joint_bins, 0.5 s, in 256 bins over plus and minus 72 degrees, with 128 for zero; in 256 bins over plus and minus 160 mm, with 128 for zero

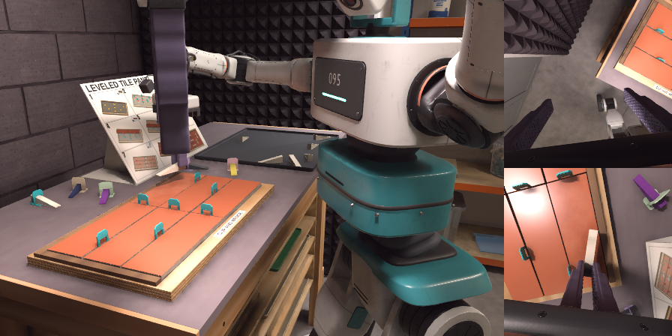R joints 87 63 -76 111 -87 101 15, 419 -301 985, -1 0 -100, 54 -84 0, 14. L joints 139 41 -117 83 124 -103 37, 458 267 1192, 0 0 -100, 0 -100 0, 128. Torso joints 366. Base. Camera 475 686 1277, -23 -92 -31, -97 24 -1

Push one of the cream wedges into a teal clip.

127 103 126 112 123 126 101 0 128 128 128 129 128 128 128 255 129 128 128 128
